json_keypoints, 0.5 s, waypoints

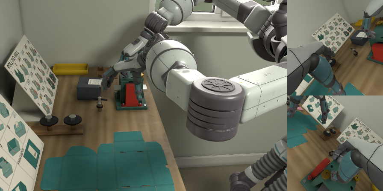R 679 -162 174, 3 3 -100, 83 55 4, 39, tips 18 31 152, 34 90 154, 9 90 154. L 680 81 199, 13 -4 -99, -96 25 -13, 119, tips 21 13 152, 34 -129 154, 9 -130 155. Base. Camera 503 1159 758, 8 -88 -47, -99 -11 5
{"right": {"points": [675.4, -164.9, 294.3, 654.1, -178.2, 173.3, 703.5, -145.3, 175.6], "thumb": [17.5, 30.6, 151.9], "index": [34.1, 90.4, 154.4], "middle": [9.1, 90.3, 154.1]}, "left": {"points": [664.4, 85.1, 318.3, 613.2, 98.3, 190.2, 746.3, 62.9, 208.6], "thumb": [21.0, 12.6, 152.2], "index": [33.5, -129.1, 153.6], "middle": [8.9, -129.9, 154.9]}, "base": [0.0, 0.0, 0.000]}

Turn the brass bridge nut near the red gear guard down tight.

{"right": {"points": [650.5, -159.8, 293.6, 625.3, -175.8, 172.4, 682.5, -137.5, 175.0], "thumb": [20.5, 21.1, 153.5], "middle": [9.1, 89.8, 154.1]}, "left": {"points": [663.8, 85.2, 319.2, 612.7, 98.5, 191.0, 745.8, 63.1, 209.6], "thumb": [21.3, 12.1, 152.7], "index": [33.5, -129.8, 153.9], "middle": [8.9, -129.7, 154.9]}, "base": [0.0, -0.1, 0.000]}
